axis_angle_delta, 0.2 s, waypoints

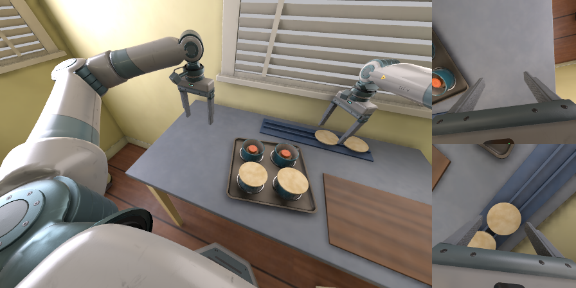R 797 -210 61, 0 0 -100, 79 62 0, 111. L 544 329 127, 0 0 -100, 0 100 0, 103. Base. Camera 127 37 502, 61 31 -73, 45 -89 0

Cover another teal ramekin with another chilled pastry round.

right position: 0.1 0.0 -1.0; rotation: -0.51 -0.82 -0.25 0.1
left position: 0.0 0.0 0.0
base: 0.0 0.0 0.0
